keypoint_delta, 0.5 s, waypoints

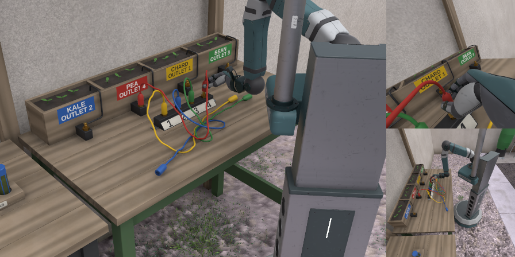R 62 840 1663, -88 44 17, 19 -1 98, 15, tips 17 33 123, 20 63 126, 5 64 124. Base. Camera 1783, 1 53 85, 100 -1 0

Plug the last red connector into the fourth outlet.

R492499501503502512497502484t501526489i500474488m500496499 B500500500
